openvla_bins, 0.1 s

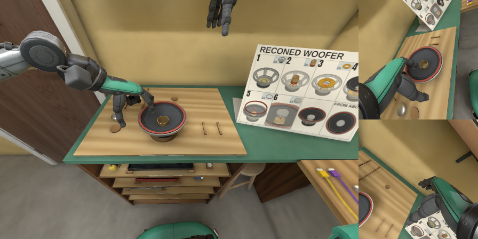R 104 -255 326, -2 70 71, -11 -71 69, 96, tips 15 -12 123, 21 106 124, 4 106 125, -13 107 122, -28 104 102. L -129 -11 372, 5 75 66, -75 46 -48, 83, tips 15 2 124, 23 -97 126, 6 -96 125, -10 -41 66, -21 -39 59. Camera 379, 2 -70 -72

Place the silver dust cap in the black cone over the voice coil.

128 128 128 128 128 128 255 128 128 128 128 128 128 128 128 128 128 128 128 128 128 128 115 122 134 130 124 126 176 128 128 128 128 130 128 128 129 128 128 128 128 128 128 128
